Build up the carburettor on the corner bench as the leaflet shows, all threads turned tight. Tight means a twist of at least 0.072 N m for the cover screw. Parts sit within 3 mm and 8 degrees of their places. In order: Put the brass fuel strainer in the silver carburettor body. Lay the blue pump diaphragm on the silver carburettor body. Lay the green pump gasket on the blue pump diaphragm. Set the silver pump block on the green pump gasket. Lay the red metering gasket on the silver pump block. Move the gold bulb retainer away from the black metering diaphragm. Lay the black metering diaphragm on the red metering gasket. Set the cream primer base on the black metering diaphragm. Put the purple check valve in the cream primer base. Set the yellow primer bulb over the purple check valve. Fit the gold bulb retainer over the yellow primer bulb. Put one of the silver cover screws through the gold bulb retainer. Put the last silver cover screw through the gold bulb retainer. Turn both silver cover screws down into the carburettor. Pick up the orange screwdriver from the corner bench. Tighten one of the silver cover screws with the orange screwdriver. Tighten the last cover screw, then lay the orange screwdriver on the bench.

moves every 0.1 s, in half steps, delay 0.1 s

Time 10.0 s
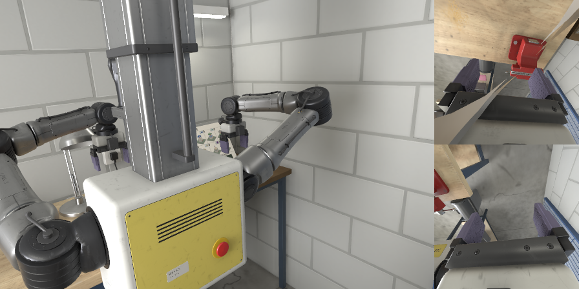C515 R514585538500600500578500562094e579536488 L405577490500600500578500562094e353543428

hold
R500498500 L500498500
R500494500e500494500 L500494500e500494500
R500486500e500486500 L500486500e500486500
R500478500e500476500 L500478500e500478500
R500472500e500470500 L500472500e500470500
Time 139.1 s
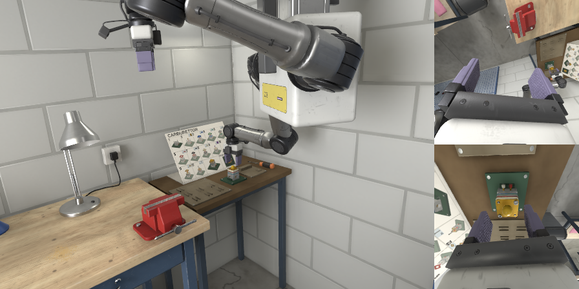C515 R517630626497600499571502429062e571585564 L451499464500600500485500599094e479466388

R592526573486588532500e496502498
R599532580488594535500
R600532582493594535500
R600532582500594535500
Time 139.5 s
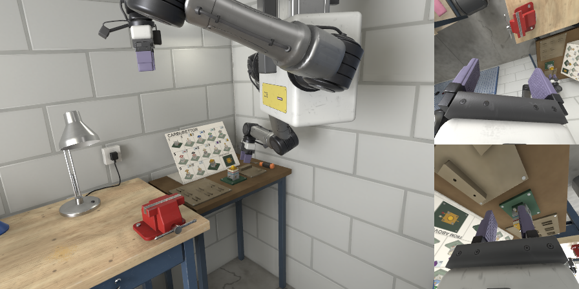C515 R535634640474597498518503402042e570586563 L451499464500600500485500599094e479466388

R600532585511592533500
R600530585515590533500
R594526579515584528500
R575520563512568523500
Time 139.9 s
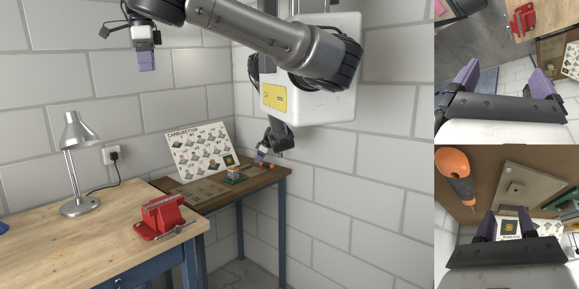C515 R555640657457587524455502411042e567585566 L451499464500600500485500599094e479466388

R552514544509548515500
R525508522506524506500
hold
hold
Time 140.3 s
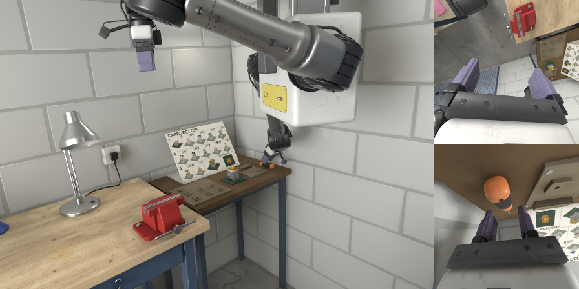C515 R567643666458580544427499432042e566583570 L451499464500600500485500599094e479466388

R500500500500500500500
hold
R501502502
R499512503499498498500
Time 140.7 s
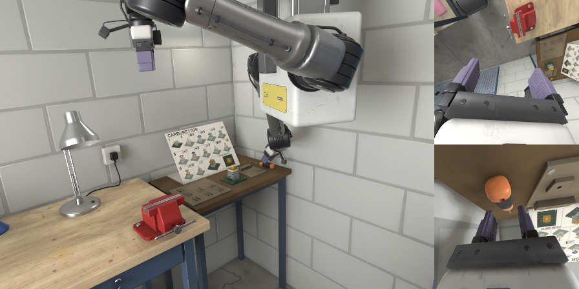C515 R567643667459580545426500433042e566583570 L451499464500600500485500599094e479466388

R499522503499496498500
R501524502
R502524499
R502522499
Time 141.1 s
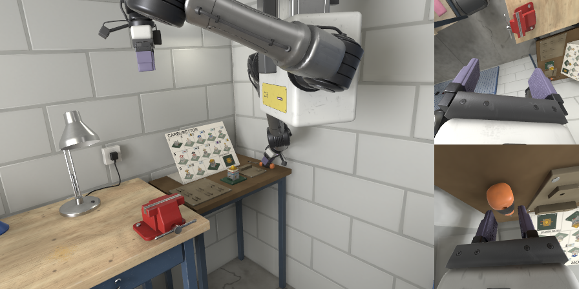C515 R567647667459580544427500432042e566582573 L451499464500600500485500599094e479466388

R502520499
R502512499
hold
hold
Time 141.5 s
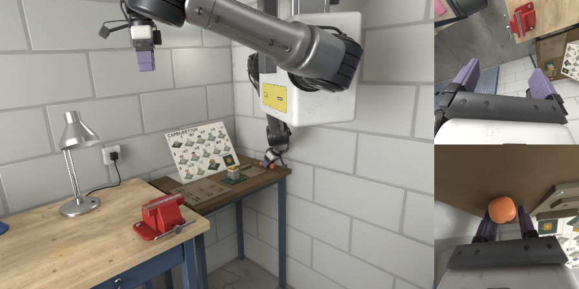C515 R567651667459580544427500432042e566581575 L451499464500600500485500599094e479466388

R500500500500500500470
hold
hold
hold
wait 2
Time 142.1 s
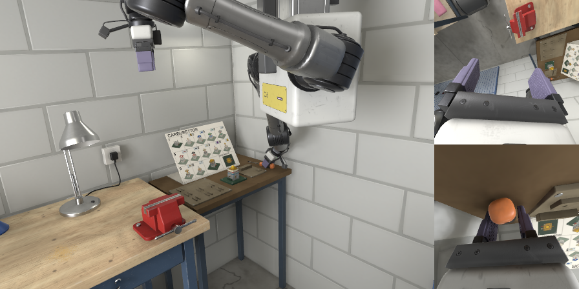C515 R567651667459580544427500432035e566581574 L451499464500600500485500599094e479466388

hold
hold
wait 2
R500476500
R496450498
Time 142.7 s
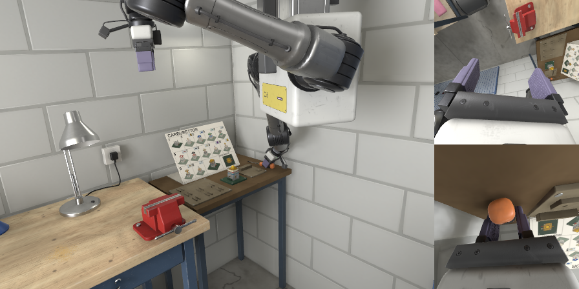C515 R567651667459580544427500432033e566581575 L451499464500600500485500599094e479466388

R482434485
R465428472
R451422462
R448414459
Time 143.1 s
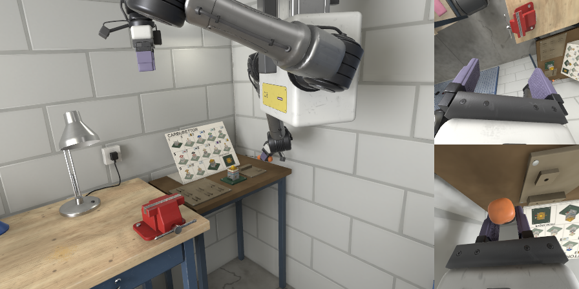C515 R563637663459580544427500432033e566586566 L451499464500600500485500599094e479466388

R461410470500498500500
R477412481498492497500
R480426482494472485500
R473444470488450472500
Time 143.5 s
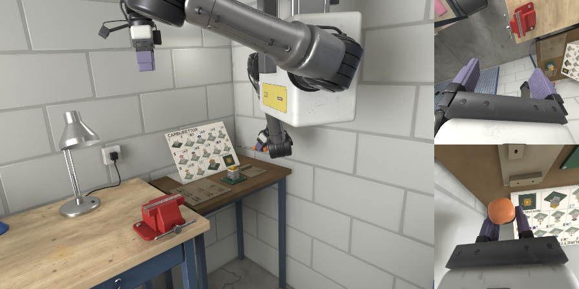C515 R556619657460582542429501429033e564589557 L451499464500600500485500599094e479466388

R463460457481430460500
R460470449479418454500
R459474447481412449500
R462474448485412448500
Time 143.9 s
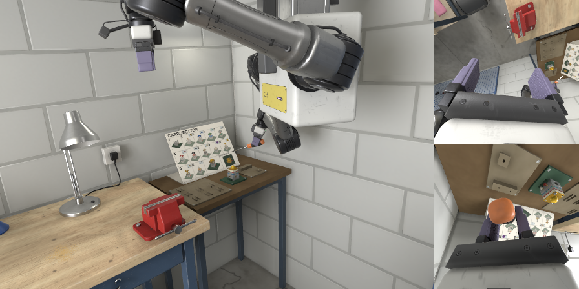C515 R548611648472595513473506404033e573585562 L451499464500600500485500599094e479466388

R462472453499412447500
R463472457511412449500
R461472458519414449500
R460472461521414450500e549454531
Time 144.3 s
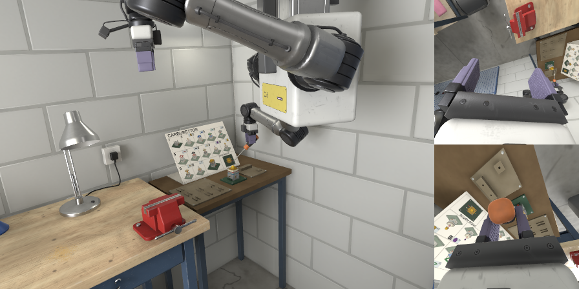C515 R541606638505600508536506407033e582578569 L451499464500600500485500599094e479466388

R458468465529414455500e552450532
R457468467536414462500e551448528
R452468466544414472500e552448520
R450466467548414478500e552444518
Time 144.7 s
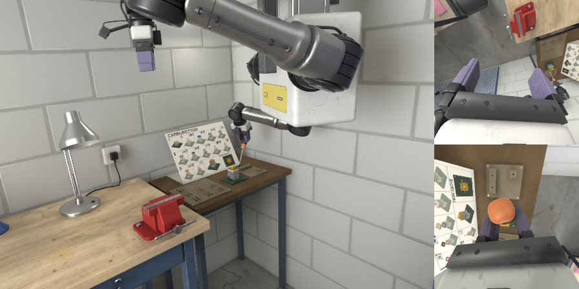C515 R532599631521590539584504445033e592569574 L451499464500600500485500599094e479466388

R450468467548418483500
R454474469543428486500e535474493
R466494478529448490500e519496482
R481514488515472494500
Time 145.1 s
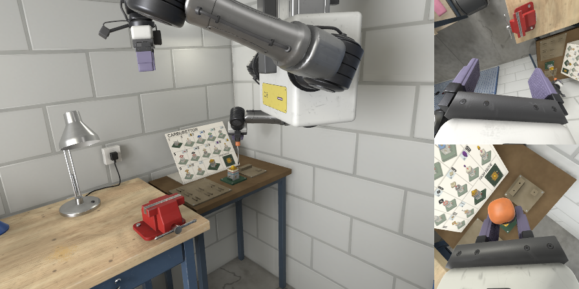C515 R522594624500570571600502498033e602559576 L451499464500600500485500599094e479466388

R493516497
R498506501503498501500
hold
hold
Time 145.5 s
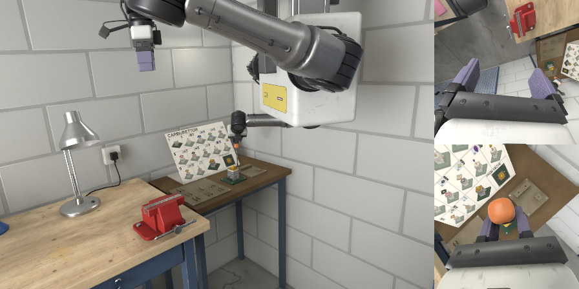C515 R521596624495567574600500506033e603560574 L451499464500600500485500599094e479466388

R501502497503486501500e516496484
R500502496503468501500e532490467
R503502498503448501500e549476457
R500500504501436502500e554462465
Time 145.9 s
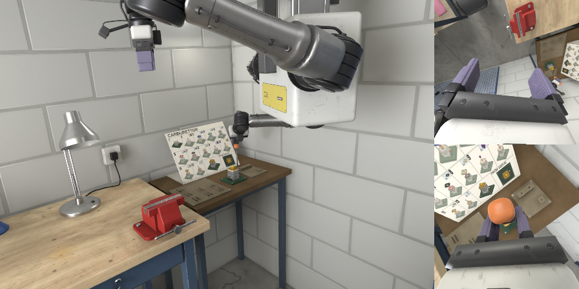C515 R521596623485566573598500521033e606559571 L451499463500600500485500599094e479466388

R500498504501442502500e545460478
R499498503501456502500e532466490
R500498500502476499500
hold
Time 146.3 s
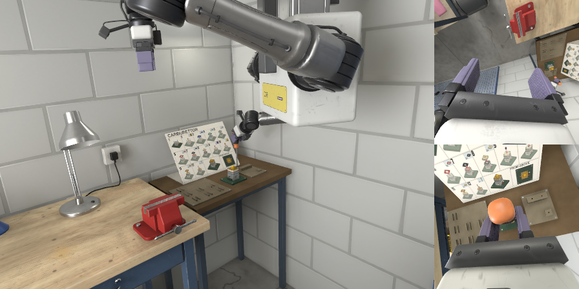C515 R520596624459565563584501554033e614552566 L451499464500600500485500599094e479466388

hold
hold
R497506499e496514489
R496510500e491524482
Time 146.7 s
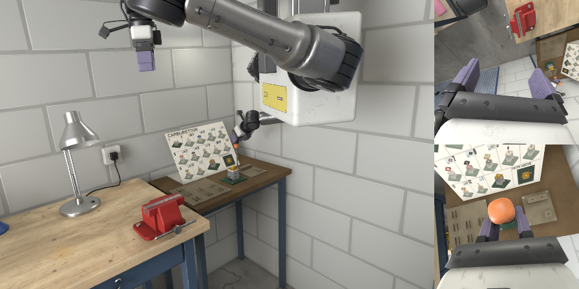C515 R521596624458565563583500555033e615551566 L451499464500600500485500599094e479466388

R496512498e492526479
R499508498e493522481
R500506500e496520481
R500506500e494516482
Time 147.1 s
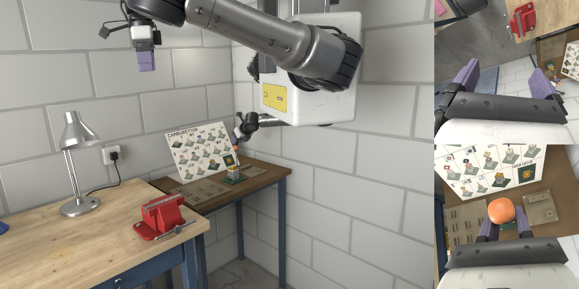C515 R520598623458565563583500555033e614556563 L451499464500600500485500599094e479466388

Re496510489
hold
R500500500499500503500
hold
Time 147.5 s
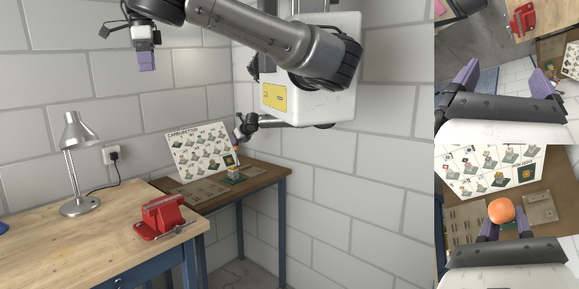C515 R520599623459565563583499555033e613558560 L451499464500600500485500599094e479466388

hold
R498500501498502501500
R499502503498514501500
R501504502498530501500
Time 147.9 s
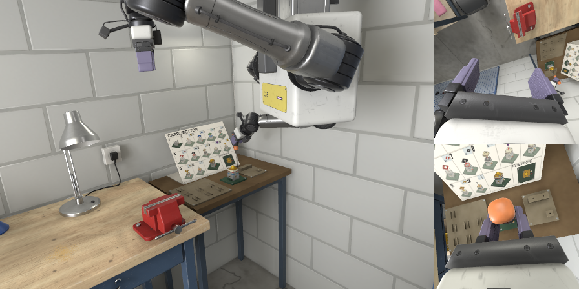C515 R520599624459566564584500554033e613558560 L451499464500600500485500599094e479466388

R500504500500538500500
R500506500501540502500
R501506502499540503500
R500506500499540503500
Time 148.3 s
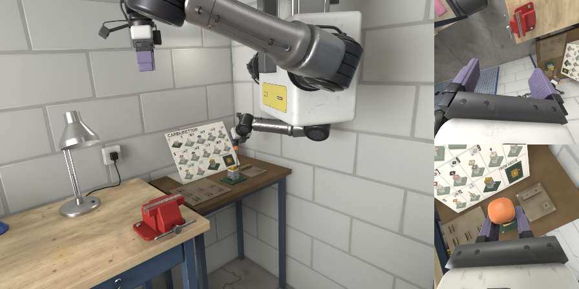C515 R520599624477565572595500531033e605569554 L451499464500600500485500599094e479466388

R500508500498540501500
R500506500499540503500
R502508499499540503500
R502506499499536503500
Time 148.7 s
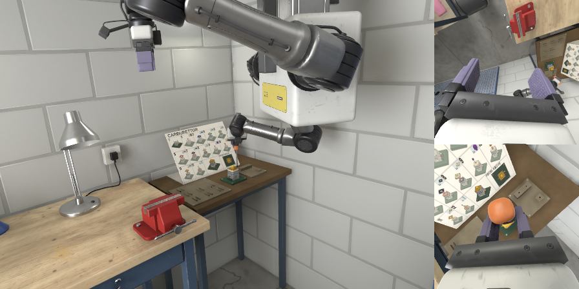C515 R520599624498565576600500503033e593580548 L451499464500600500485500599094e479466388

R500506500498524501500
hold
hold
hold
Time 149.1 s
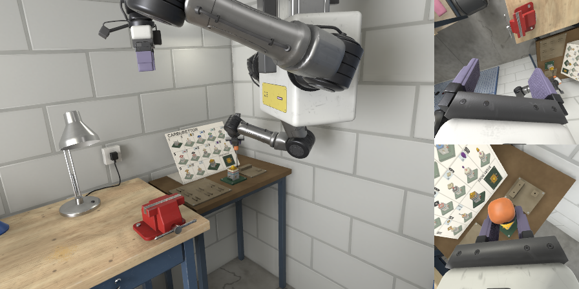C515 R520599624509565575599500489033e584585546 L451499464500600500485500599094e479466388

R502506499499506503500
R503506498498520501500
R502506496498532501500
R501506497498536501500
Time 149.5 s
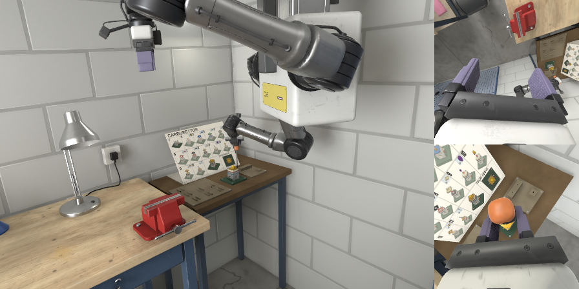C515 R521599624512565575599501483033e582586546 L451499464500600500485500599094e479466388

R501508497498536501500
R502508499498536501500
R502508499498536501500
R502508499498536501500
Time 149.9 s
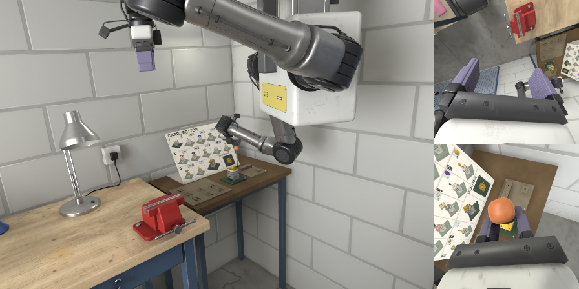C515 R521599624531565570591500459033e570590545 L451499464500600500485500599094e479466388

R502508499498536501500
R502508499498536501500
R502506499498536501500
R502508499499536503500
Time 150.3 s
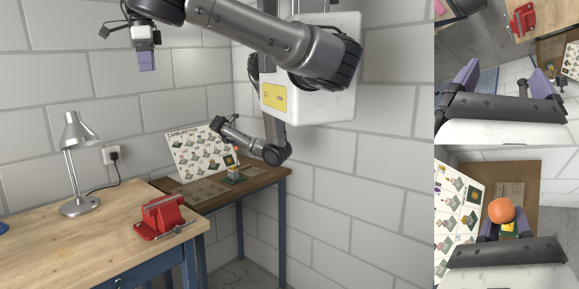C515 R521599624549565559577500436033e559593546 L451499464500600500485500599094e479466388

R502508499499536503500
R502508499499536503500
R502508499499528503500
R501508497499516503500
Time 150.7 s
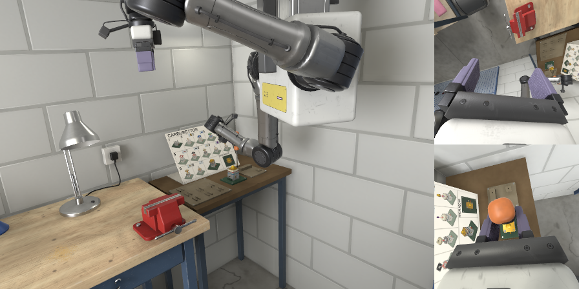C515 R521599624561565545559500419033e549593547 L451499464500600500485500599094e479466388

hold
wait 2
R503496501
R503484501e487502498
R497470502498494501500e477502493
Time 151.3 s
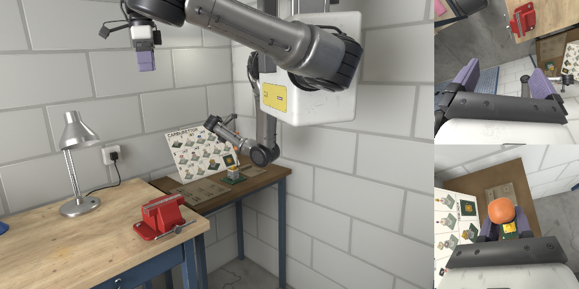C515 R521599624563565543556501417033e546594548 L451499464500600500485500599094e479466388

R483462503497486499500e469502488
R472474503499482498500e465502481
R463488504500482500500e459502478
R455498503502480499500e457502475
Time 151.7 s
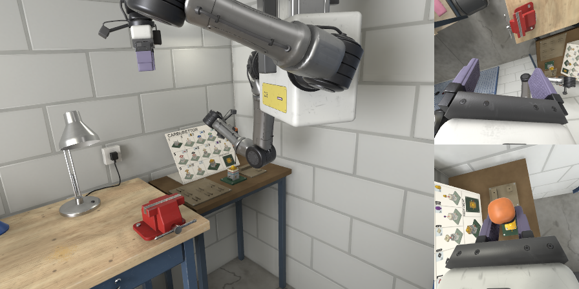C515 R518594624559566547562500422033e541594545 L451499464500600500485500599094e479466388

R456506505500480500500e459500471
R468518501500482500500e471500466
R480524502500484500500e491502473
R491520501500490500500
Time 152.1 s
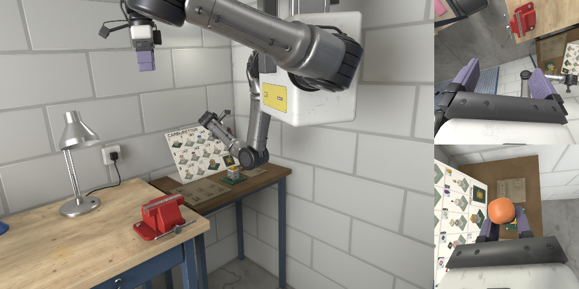C515 R510594625552566554572500430033e533594540 L451499464500600500485500599094e479466388

hold
R498500501
hold
hold
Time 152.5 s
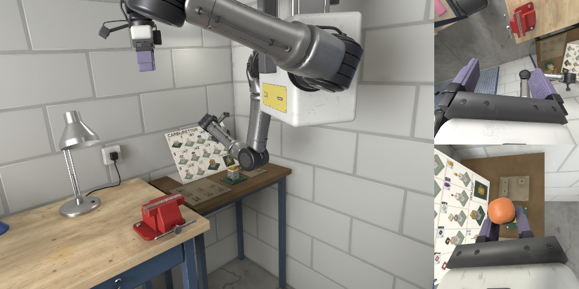C515 R509597625550566557575500434033e533594538 L451499464500600500485500599094e479466388

R501504502
R500506504
R502508503
R501506502
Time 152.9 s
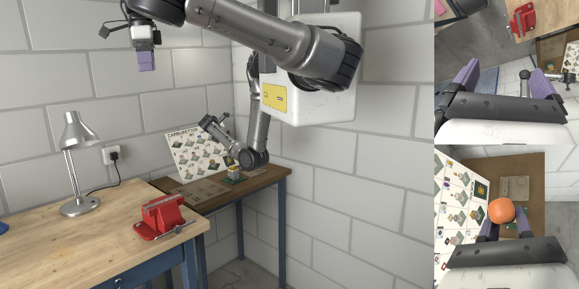C515 R509598625550566556575500434033e533594538 L451499464500600500485500599094e479466388

R500506500
hold
R500502500
hold
